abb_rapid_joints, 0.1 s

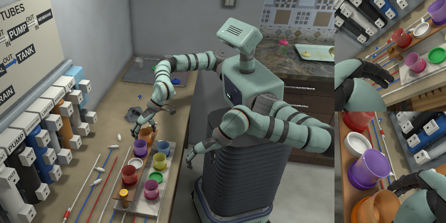R joints 108 21 -71 75 90 -94 92, 578 112 984, 1 -3 -100, 97 26 0, 75, tips 13 -4 104, 20 83 105, 5 83 105. L joints 121 120 -92 123 117 -78 50, 438 400 1062, 0 0 -100, -100 4 0, 64, tips 13 -1 105, 20 -77 105, 5 -78 105. Torso joints 178. Base. Camera 709 972 1727, -21 -78 -59, -97 26 0
T_ROB_R: MoveAbsJ [107.9,20.7,-70.6,75.4,89.7,-94.3,92.4], vmax, fine, tool0;
T_ROB_R: g_MoveTo 74.7;
T_ROB_R: Set_thumb [12.6,-4.4,104.3];
T_ROB_R: Set_index [20.3,82.8,105.3];
T_ROB_R: Set_middle [4.9,83.0,105.3];
T_ROB_L: MoveAbsJ [121.1,119.9,-91.8,122.9,116.6,-77.6,50.0], vmax, fine, tool0;
T_ROB_L: g_MoveTo 63.9;
T_ROB_L: Set_thumb [13.2,-0.9,104.5];
T_ROB_L: Set_index [19.8,-77.2,105.2];
T_ROB_L: Set_middle [4.9,-77.6,105.3];
Set_torso [177.8];
Set_base [0.0,0.0,0.0];

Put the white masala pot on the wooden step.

T_ROB_R: MoveAbsJ [108.8,20.9,-70.1,75.2,90.9,-95.1,92.2], vmax, fine, tool0;
T_ROB_R: g_MoveTo 74.6;
T_ROB_R: Set_thumb [12.7,-4.3,104.4];
T_ROB_R: Set_index [20.2,83.1,105.3];
T_ROB_R: Set_middle [4.9,83.3,105.3];
T_ROB_L: g_MoveTo 64.4;
T_ROB_L: Set_thumb [13.3,-0.5,104.5];
T_ROB_L: Set_index [19.8,-77.2,105.1];
T_ROB_L: Set_middle [4.9,-77.7,105.3];
Set_base [0.0,-0.1,0.0];
